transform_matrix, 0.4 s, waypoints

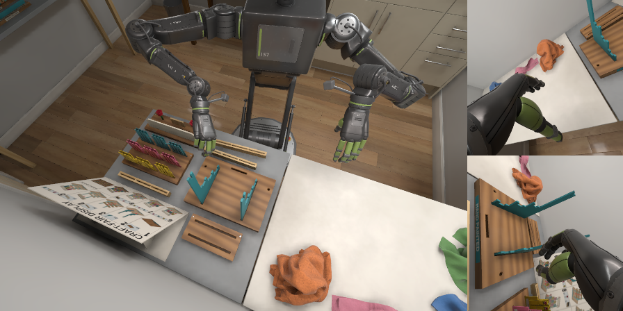R 508 -210 177, 42 -21 -88, 75 62 21, 19, tips 15 30 124, 24 64 125, 6 64 126, -10 40 66, -21 39 60. L 434 248 236, 0 0 -100, -100 0 0, 96, tips 15 12 123, 21 -106 124, 4 -106 125, -13 -107 122, -28 -104 102. Base. Camera 868 0 876, -45 -12 -88, -20 98 -3
right matrix: -0.508 0.754 0.417 0.508 0.752 0.624 -0.213 -0.210 -0.421 0.205 -0.883 0.177; gripper: 0.019; thumb: 0.015 0.030 0.124; index: 0.024 0.064 0.125; middle: 0.006 0.064 0.126; ring: -0.010 0.040 0.066; little: -0.021 0.039 0.060
left matrix: 0.000 -1.000 -0.002 0.434 -1.000 0.000 0.002 0.248 -0.002 0.002 -1.000 0.236; gripper: 0.096; thumb: 0.015 0.012 0.123; index: 0.021 -0.106 0.124; middle: 0.004 -0.106 0.125; ring: -0.013 -0.107 0.122; little: -0.028 -0.104 0.102
base: 0.000 0.000 0.000

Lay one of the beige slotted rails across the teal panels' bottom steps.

right matrix: -0.507 0.753 0.419 0.510 0.751 0.625 -0.213 -0.208 -0.422 0.207 -0.882 0.176; index: 0.023 0.064 0.125; middle: 0.006 0.064 0.125; little: -0.021 0.039 0.059
left matrix: 0.000 -1.000 -0.001 0.436 -1.000 0.000 0.000 0.250 0.000 0.001 -1.000 0.235
base: -0.003 -0.001 -0.014
